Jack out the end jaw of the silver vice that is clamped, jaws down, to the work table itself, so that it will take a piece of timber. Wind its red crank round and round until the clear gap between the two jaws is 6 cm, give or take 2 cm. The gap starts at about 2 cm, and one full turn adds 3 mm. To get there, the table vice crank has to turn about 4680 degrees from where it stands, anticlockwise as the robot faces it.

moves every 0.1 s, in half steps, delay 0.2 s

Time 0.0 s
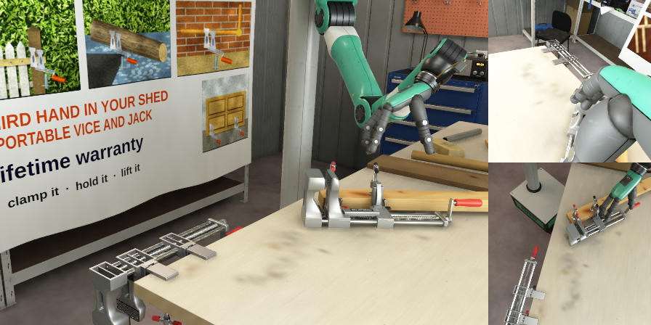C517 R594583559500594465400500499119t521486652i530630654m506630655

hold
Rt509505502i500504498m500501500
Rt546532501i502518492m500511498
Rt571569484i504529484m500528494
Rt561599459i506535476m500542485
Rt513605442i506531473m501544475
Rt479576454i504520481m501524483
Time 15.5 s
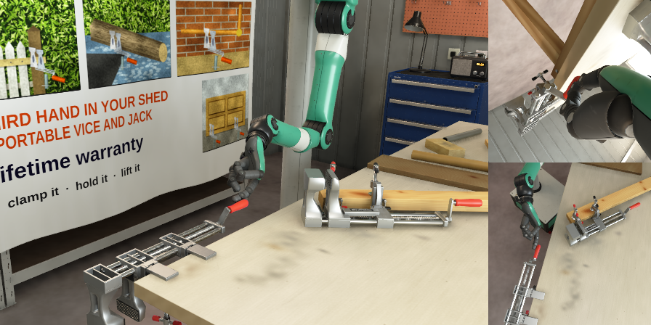C517 R488613583423500436557546432000t545596617i539633651m507550580

R504598498i501503499
R481592517i501503499
R461574533i502504499
R440538550
R427502561i502500500
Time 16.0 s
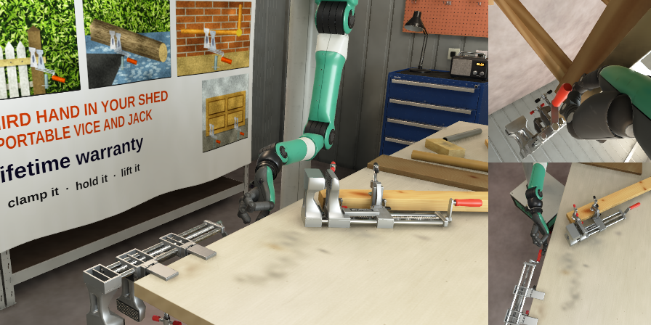C517 R491637580423500436557545431000t545596617i538636650m507550580

R427464557
R440434546
R466408523i499495502
R494398502
R524406476i497495502
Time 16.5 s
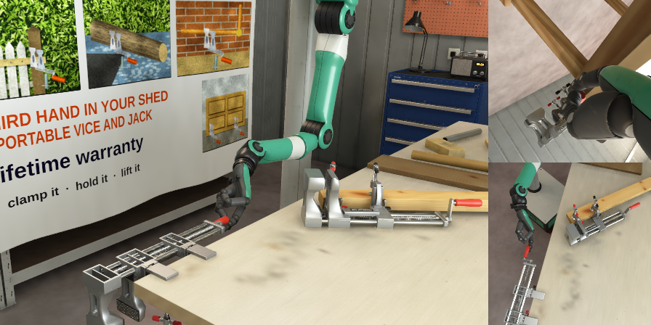C517 R476634593424500435558545432000t545596617i542640648m507550580

R541426461i497495502
R532454470i497497501
Ri497499501
Ri499502500
Ri500502499
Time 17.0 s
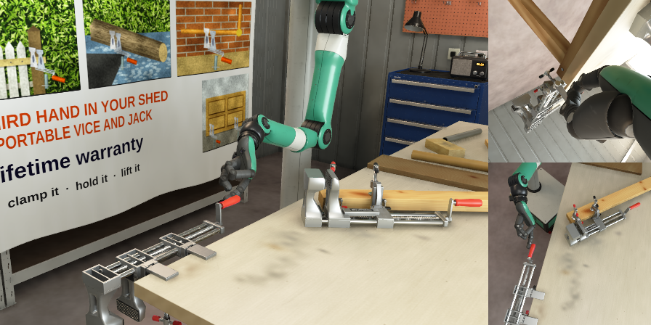C517 R480613589423500436557546432000t545596617i540633651m507550580

R509500493i501502499
R537498469
R562504447i501504498
R562532447
R545562461i500504498
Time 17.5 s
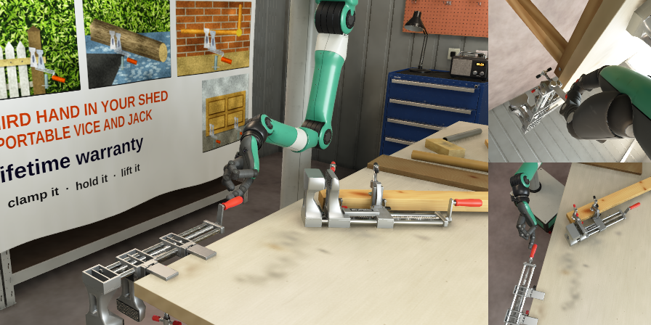C517 R485613585423500436557546432000t545596617i540633651m507550580

R523586482
R504596498i501503499
R481592517
R461574533
R440540552i501499501
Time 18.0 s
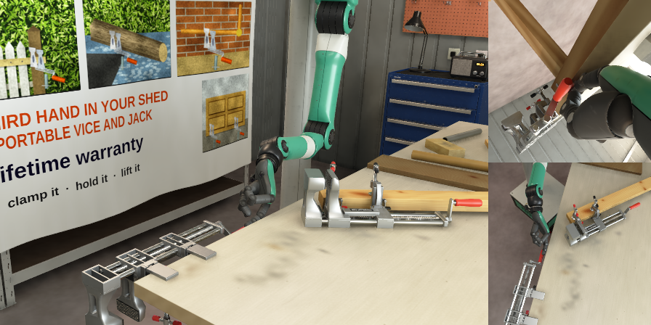C517 R493630578423500436557545431000t545596617i539637649m507550580

R427504559i501498501
R427462557i500495502
R440430546
R466408523i497494503
R494400500i497494502
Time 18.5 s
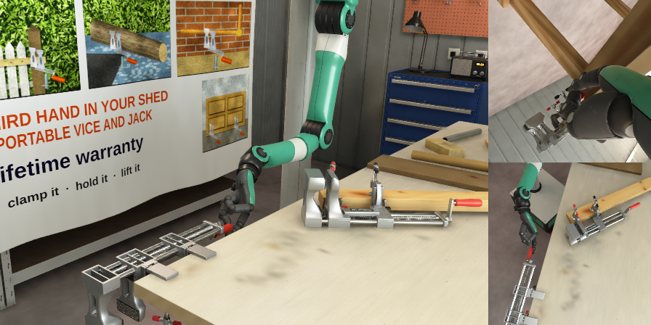C517 R478638590424500436557546432000t545596617i543641648m507550580

R524406476i496495502
R548422456
R569456439i496499501
R575492436i497501500
R564532445
